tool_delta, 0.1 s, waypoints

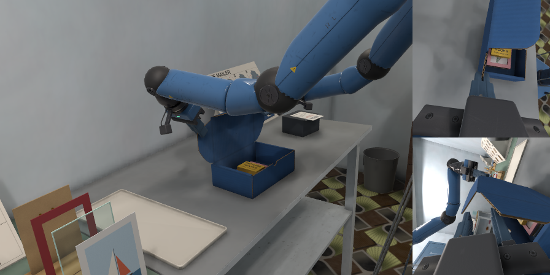R 180 329 1212, -68 0 -73, -30 91 28, 36. L -40 341 1032, 41 79 45, 73 0 -68, 2. Base. Camera 535, -3 33 94, 100 8 0

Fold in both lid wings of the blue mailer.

R501500476500499497500 L500500501499501499498 B499500500
